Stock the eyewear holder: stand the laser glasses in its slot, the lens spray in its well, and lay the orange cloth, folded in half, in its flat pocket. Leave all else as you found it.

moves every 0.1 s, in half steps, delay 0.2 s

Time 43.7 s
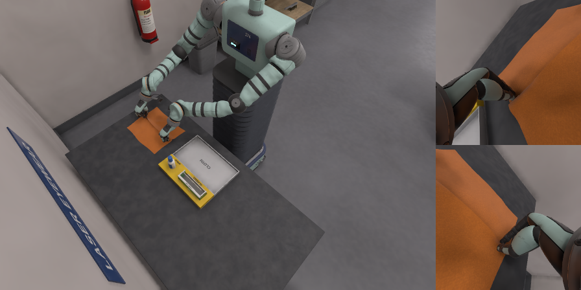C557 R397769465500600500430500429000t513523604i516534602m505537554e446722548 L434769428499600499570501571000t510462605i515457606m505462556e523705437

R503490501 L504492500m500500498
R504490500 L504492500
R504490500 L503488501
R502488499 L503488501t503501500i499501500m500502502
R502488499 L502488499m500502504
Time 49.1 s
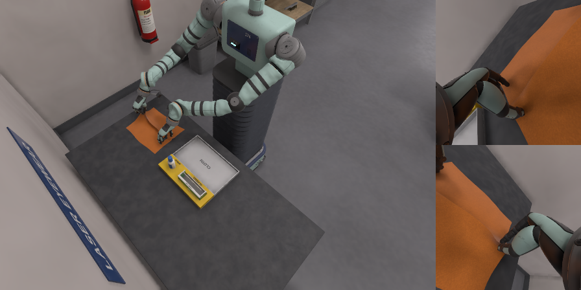C557 R397760465499600500430499429000t512524604i515534602m505538553e445721549 L433769429499600499570501571037t512495605i513426606m505464563e522705439

hold
hold
Lt501500500i500504500
Lt500499500
hold
Lt500498500i500504500
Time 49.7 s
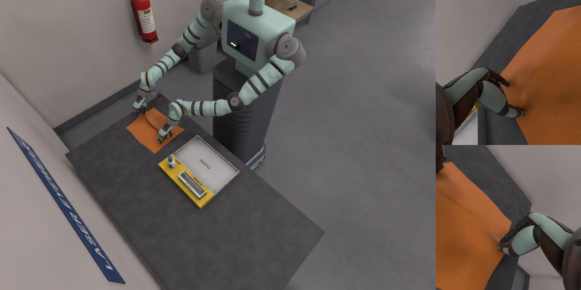C557 R397761465499600500430499429000t512524604i515534602m505538553e445721549 L433769429499600500570501571036t512494605i513428606m505464563e522705439

Li500504500
Li500504500
Lt501498500i500505500
Lt501497500i500505500
Li500505500
Li500506500
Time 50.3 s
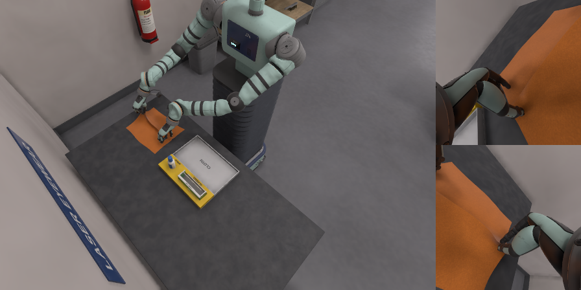C557 R397760465499600500430499429000t512524604i515534602m505538553e445721549 L433769429499600499570501571032t512494605i513435606m505464563e522705439

Lt500496500i500506500
Li500507500
hold
Li500503499
hold
Lt501500500i501505499
Lt501494500i501509499m500500499
Lt501488499i502514497m500500497
Lt501483498i502517495
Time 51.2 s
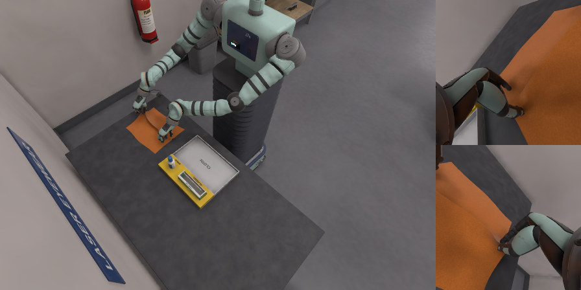C557 R397760465499600500430499429000t512524604i515534602m505538553e445721549 L433769429499600499570501571029t512493605i513440605m505464563e522705439

Lt501482498i501513496m500500497
Lt502482498i501509498m500500497
Lt500501500i498490504m500500503
Li498493505
Li499495504
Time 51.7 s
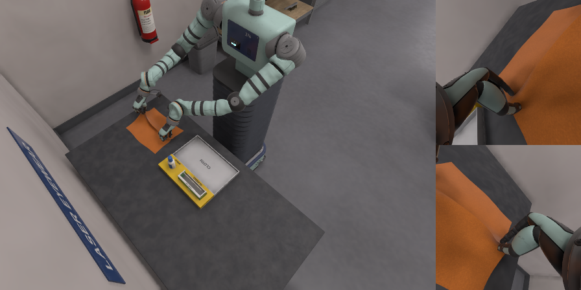C557 R397760465499600500430499429000t512524604i515534602m505538553e445721549 L433769430499600499570501571008t513482604i515458601m505464558e522705439

Li500502501
Li500504500
L503496501i500505500
hold
Li501506499
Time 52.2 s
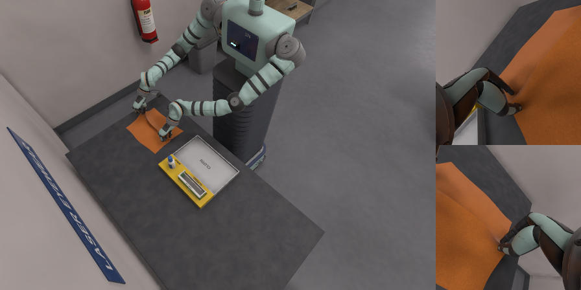C557 R397761465499600500430499429000t512524604i515534602m505538553e445721549 L433769429499600499570502571015t512486604i513453606m505464562e522705439

Lt501497501
Lt501490499i501507497m500500499
Lt501484498i502511495m500500497
Lt502481496i503514493
Lt500497501i500497502m500500501
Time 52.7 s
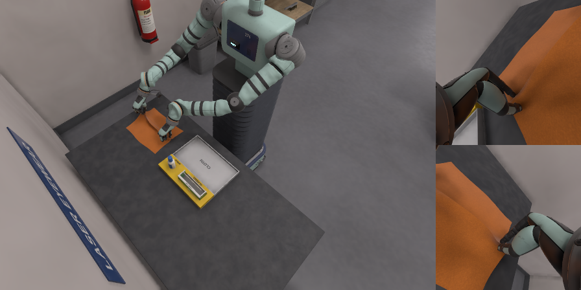C557 R397760465499600500430499429000t512524604i515534602m505538553e445721549 L433769429499600499570501571007t513482604i515462604m505464562e522705439

L504498499t500496500i500498501m500500502
Lt500489498i501506498m500500499
Lt501480494i503515492
Lm500500497
Lm500500497
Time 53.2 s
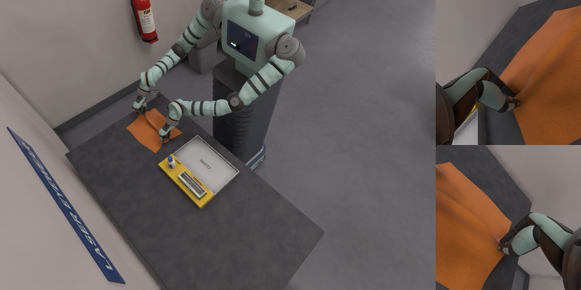C557 R397761465499600500430500429000t512524604i515534602m505538553e445721549 L433768429499600499570501571001t513477604i515463603m505464561e522705439

hold
Lm500500497
hold
Lm500500497
hold
L503496501
L503494501m500499499
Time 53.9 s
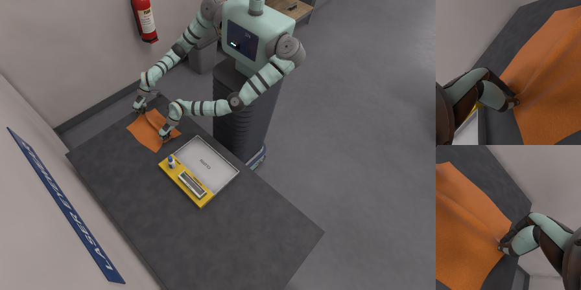C557 R397761465499600500430499429000t512524604i515534602m505538553e445721549 L433768429499600499570501572000t513475604i515463603m505464555e522705439

L502492499m500499499
L504492499t501483495
L504490500m500499499
L504490500
L504490500
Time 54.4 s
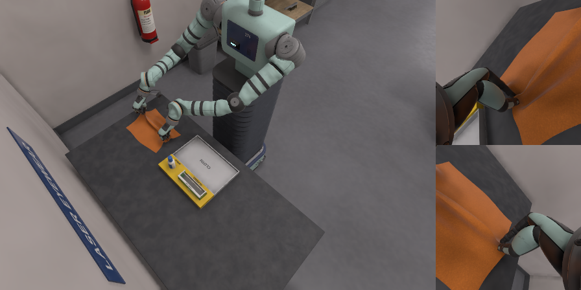C557 R397761465499600500430500429000t512524604i515534602m505538553e445721549 L433767429499600499570501571000t513474604i515463604m505463553e523705438

L503488501i503515492
L503488501
L502486499
L502484499
L504482500
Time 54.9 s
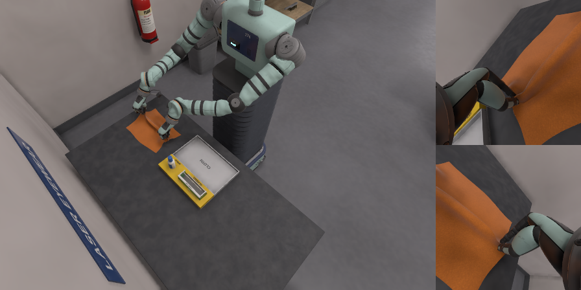C557 R397761465499600500430500429000t512525604i515534602m505538553e445721549 L433765429499600499570501572000t513474604i515462604m505462553e523705437

L504480500
L504478500
L504484500
L503492501
hold
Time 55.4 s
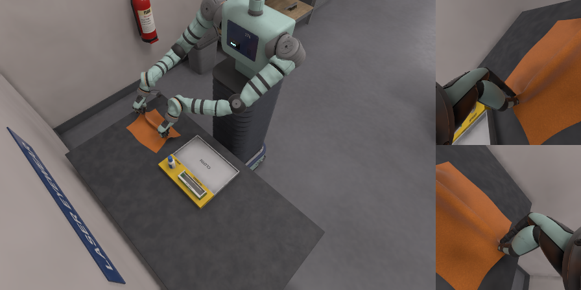C557 R397761465499600500430500429000t512525604i515534602m505538553e445721549 L433761429499600499570501571000t513474604i515462604m505462553e524705436

hold
hold
hold
hold
hold
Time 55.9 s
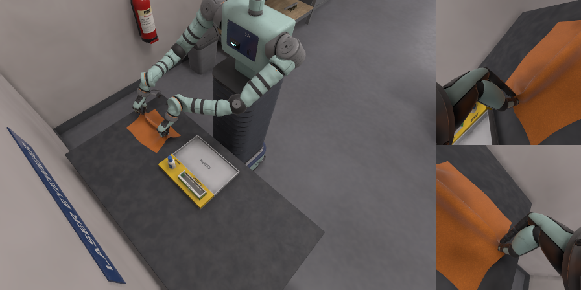C557 R397761465499600500430500429000t512525604i515534602m505538553e445721549 L433760429499600499570501571000t513474604i515462604m505462553e524705436

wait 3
R504472499 L502472499
R504444499 L502446499
R504426500 L503426501502500499500
R506414498502500499500 L506414498e498478477
R512410487 L517410487
R527416471 L528418472
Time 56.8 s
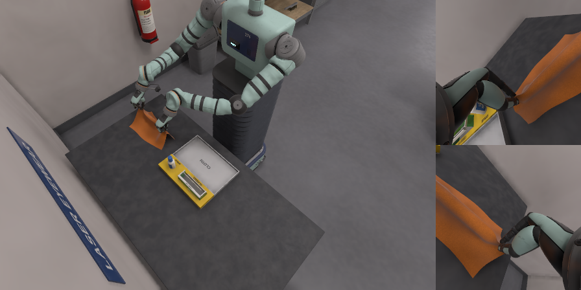C557 R397746465500600500430500429000t511525604i515534602m505538553e442718548 L433746429499600500570501572000t513474604i515462604m505462553e524702432

R550442450498500501500 L548444450498500501500
R566468431497500503500 L566470431497500503500
R573484422498500505500 L575486421497500503500e573510443
R577494420497500503500 L579494419497500503500e576506446
R577496420495500504500 L577498420497500503500e578506452
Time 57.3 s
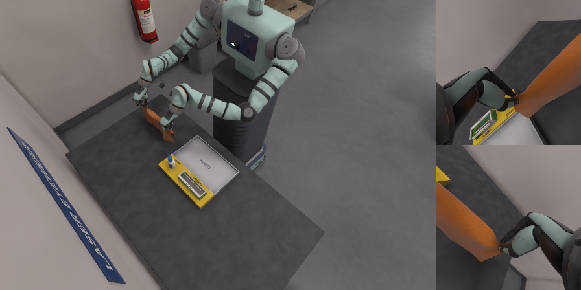C557 R411733449498600499430497429000t511525604i516534602m505538553e444716534 L447733414497600498570504571000t513474604i515462604m505462553e537703419

R574496423495500504500 L575500421496500501500e578502458
R574498423497498503500e528488436 L575498421496500501500e578496463
R575496421495498504500e510470441 L575498421495500504500e580492468
R576496423495500504500e496456444 L574498423e578490473
R574498423495500504500e499448439 L574498423497498503500e575486477
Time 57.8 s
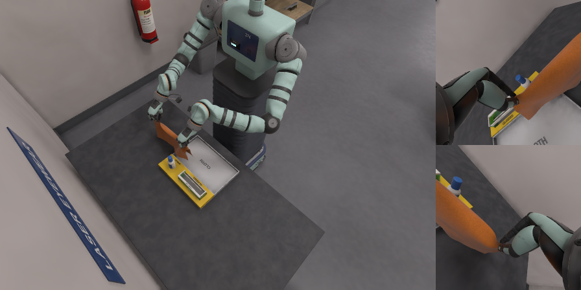C557 R432733426494600495430493429000t511525604i516534602m505538553e451713517 L467733391493600494570509571000t513474604i515462604m505462553e561703407

R572498424494500502500e520456433 L573498422495498504500
R570498425494500502500e541464432 L574498423495500504500
R569504427493500505500e553468436 L571504427495500504500
R566514435492498507500e547466444 L564514436493500505500
R545538466487498511500e525484476 L545540466489500511500
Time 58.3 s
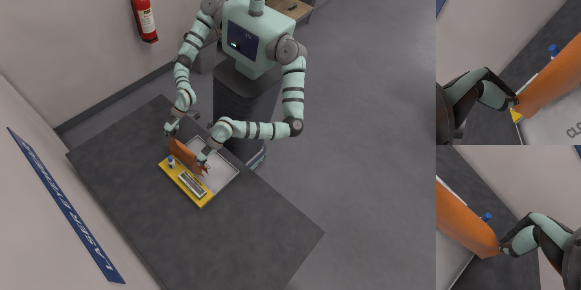C557 R452734404490599491430487429000t511525604i516534602m505538553e459702498 L488734369490599490569514571000t513474604i515463604m505462553e582699403

R523560500483500513500e509518507 L527562498484500514500
R522560526485500510500e505540526 L524558525486500514500
R532550541486500509500e506548534 L532548541487500511500
R538542546489500511500 L538540546487498511500
R542540544491498510500 L539538543489498511500
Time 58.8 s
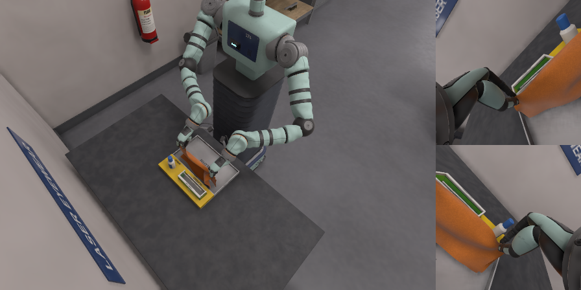C557 R462748403479596479433471432000t511525604i516534602m505538553e463707500 L498748368479595479567530568000t513474604i515463604m505462553e595708411

R538540539493500509500 L538540539492500507500
R533538537494500507500t503516495 L535540536494500507500
R530538534493500505500 L532538533494500507500
R527536533495500504500 L527534533493500505500
R526530529495500504500 L524530530495500504500
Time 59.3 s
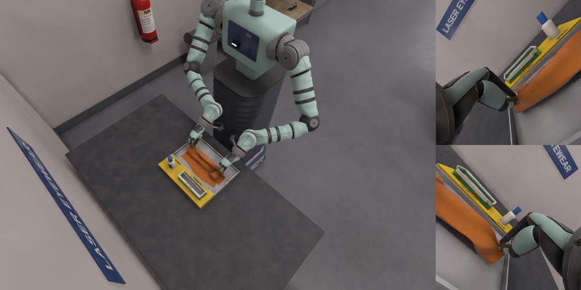C557 R472759413472592472436461434000t511525604i516534602m505538553e467718509 L508759378472592472564540566000t513474604i515463604m505462553e606717424

R521522522497500503500e510510509 L520524525497500503500
R511512513499500503500 L511512513
L504502505
hold
hold
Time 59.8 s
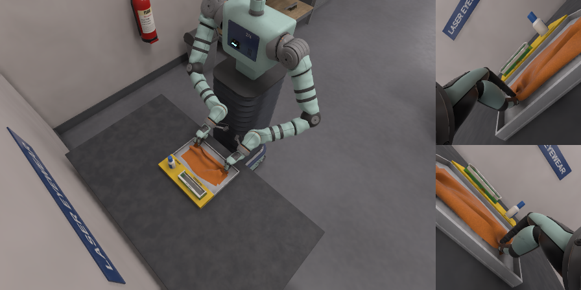C557 R476765418470590470437457435000t511525604i516534602m505538553e469721511 L512765383470590469563543565000t513474604i515463604m505462553e610721432

hold
hold
R500498504 L499496503
R498498505
hold
R499498503 L499496503
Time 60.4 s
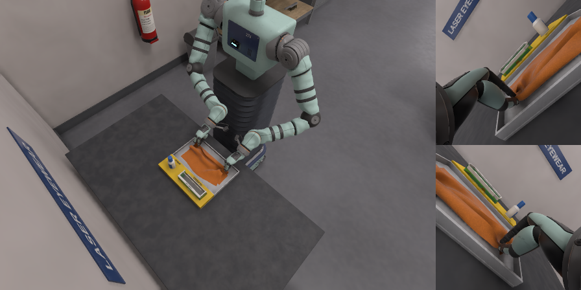C557 R476765418470590470437457435000t511525604i516534602m505538553e469721512 L512765383470590469563543565000t513474604i515463604m505462553e610721432

hold
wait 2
Rt503513496i501493496m500500501 Lt501486496i502511495m500500501
R501496504t502501499i499511503m500499504 L501494504t500499499i499493501m500501504
R501494504t502487500i498527504m500498507 Lt500514501i498474503m500502507
R501494504t502482500i497535503m500500505 L501494504t500519500i498469502m500501506
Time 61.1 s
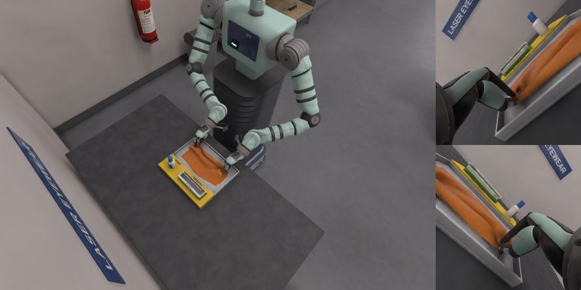C557 R476765418470590470437457435000t511525604i516534602m505538553e469721512 L512765383470590469563543565000t513474604i515463604m505462553e610721432

R500494504i498530501m500500505 L501494504t500519500i499473500m500500505
R500492504t500491500i499516499m500500502 L501492504t500510499i500484498m500500504
R505482507t500496500m500500503 L503482507t500504500i500493499
R508468510 L505466509
R505442507503500497500 L504440505503500497500
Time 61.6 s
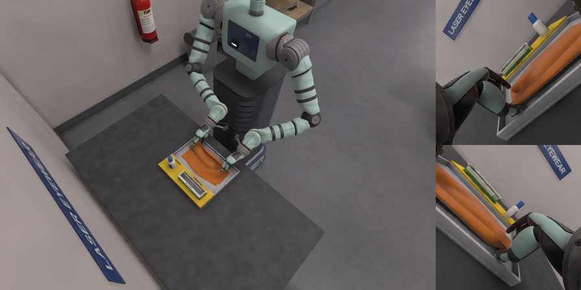C557 R476763418470590470437457435033t513508604i513571605m505536561e469721513 L512763383470590469563543565033t513492604i513430605m505464562e611720431

R498416501509500490500e489490493 L498416501508500493500e508452446
R490402495512500487500e490482480 L492402495513500489500
R485400488514500486500e498478471 L485400488516500486500
R485412488513500489500e505478468 L485410488514502486500
R489432493510500492500e500476470 L489428493510502488500
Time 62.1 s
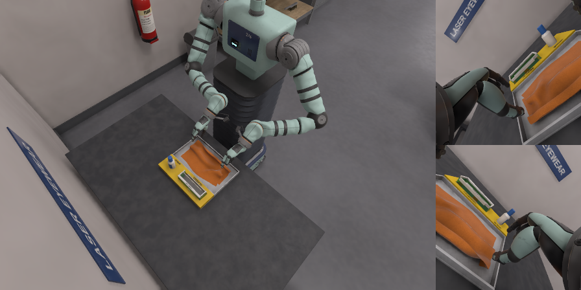C557 R476743418477595477434467432035t513507604i513571605m505537562e467718510 L512743383476594476565534568034t513493605i513429605m505464563e611708418

R495460498505502496500e495482481 L496458500
L499484503
R501496504500500500500
hold
hold
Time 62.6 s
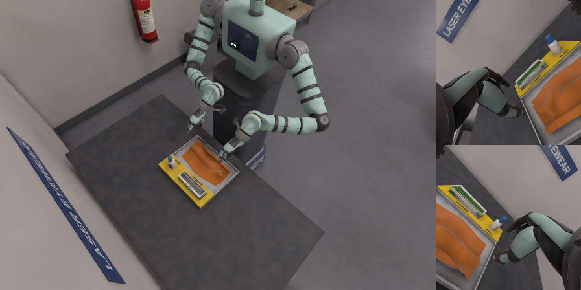C557 R474732417482597483432475431035t513507604i513571605m505537562e466715506 L510732381482597482568526569034t513493605i513429605m505464563e608701411

hold
hold
hold
hold
hold
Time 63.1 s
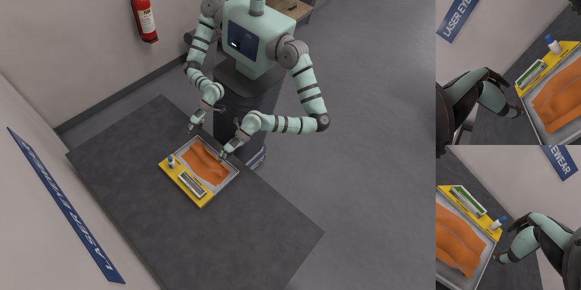C557 R474732416483597483432476431035t513507604i513571605m505537562e466715506 L510732381482597482568526569034t513493605i513429605m505464563e608701411

hold
hold
hold
hold
hold
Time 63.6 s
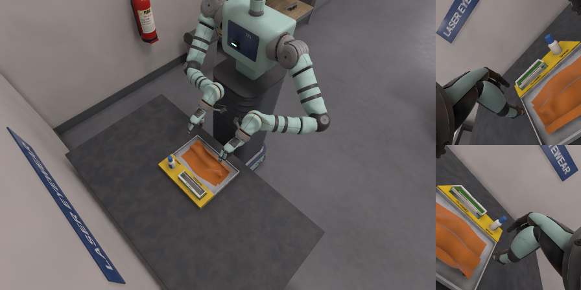C557 R474732417483597483432476431035t513507604i513571605m505537562e466715506 L510732381482597482568526569034t513493605i513429605m505464563e608701411

done
